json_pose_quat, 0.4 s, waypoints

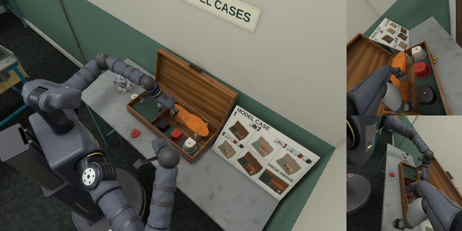R 310 -281 271, 0 0 -100, 34 94 0, 76, tips 15 1 125, 21 92 126, 4 93 126, -12 93 122, -27 92 108. L 524 -41 140, 0 -1 -100, -56 83 -1, 59, tips 15 -9 124, 24 -84 125, 7 -84 126, -10 -40 66, -22 -39 59. Base. Camera 114 -636 1122, 36 47 -81, 80 -60 0
{"right": {"position": [0.310, -0.281, 0.271], "rotation": [0.002, -0.172, -0.985, -0.001], "gripper": 0.076, "thumb": [0.015, 0.001, 0.125], "index": [0.021, 0.092, 0.126], "middle": [0.004, 0.093, 0.126], "ring": [-0.012, 0.093, 0.122], "little": [-0.027, 0.092, 0.108]}, "left": {"position": [0.524, -0.041, 0.140], "rotation": [0.001, 0.290, -0.957, 0.006], "gripper": 0.059, "thumb": [0.015, -0.009, 0.124], "index": [0.024, -0.084, 0.125], "middle": [0.007, -0.084, 0.126], "ring": [-0.010, -0.040, 0.066], "little": [-0.022, -0.039, 0.059]}, "base": [0.000, 0.000, 0.000]}

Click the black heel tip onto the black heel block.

{"right": {"position": [0.310, -0.280, 0.271], "middle": [0.004, 0.092, 0.126], "little": [-0.027, 0.094, 0.108]}, "left": {"position": [0.528, 0.067, 0.140], "rotation": [0.002, 0.489, -0.872, 0.004], "ring": [-0.010, -0.040, 0.065], "little": [-0.021, -0.039, 0.059]}}
